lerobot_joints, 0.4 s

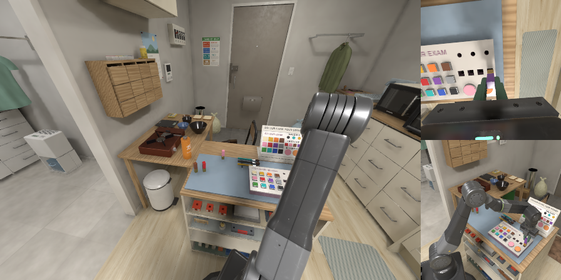R joints -1 40 71 0 69 -24, 619 -54 119, 0 0 -100, 42 -91 0, 17. Torso joints 335. Base. Camera -95 52 639, 69 50 -52, 58 -81 0
{"j1.pos": -1.1, "j2.pos": 39.8, "j3.pos": 70.8, "j4.pos": 0.3, "j5.pos": 69.4, "j6.pos": -23.6, "grip.pos": 15, "t1.pos": 334.6, "forward.pos": 0.0, "left.pos": 0.0, "turn_left.pos": 0.0}

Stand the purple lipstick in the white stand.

{"j1.pos": -1.3, "j2.pos": 39.8, "j3.pos": 71.1, "j4.pos": 0.3, "j5.pos": 69.0, "j6.pos": -23.3, "grip.pos": 0, "t1.pos": 334.6, "forward.pos": 0.1, "left.pos": 0.1, "turn_left.pos": 0.0}
